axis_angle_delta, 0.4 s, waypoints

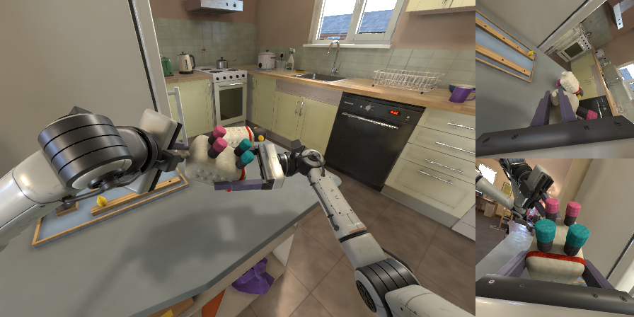R 569 -44 161, 9 100 0, 96 -9 26, 102. L 563 45 225, 83 -21 -51, 36 -50 79, 20. Base. Camera 158 -17 453, 83 -16 -54, -19 -98 0

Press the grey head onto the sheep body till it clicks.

right position: 0.0 -0.1 0.0; rotation: -0.01 -0.63 0.78 0.2; gripper: 9.3
left position: -0.1 0.1 0.1; rotation: 0.00 -0.01 -1.00 0.5; gripper: 4.9
base: 0.0 0.0 0.0
